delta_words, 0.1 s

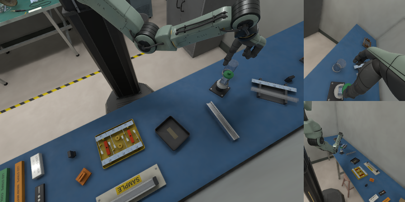R 344 496 470, -5 100 -5, 92 6 39, 97, tips 19 -3 149, 31 112 150, 8 113 150, -14 49 79. Camera 689, -8 88 47, 100 9 0

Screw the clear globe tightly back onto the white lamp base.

R right 27 down 9 away 41 tipnear 3 ccw 13 tipleft 3 close 12t500505500i500496500m500495500r500500500
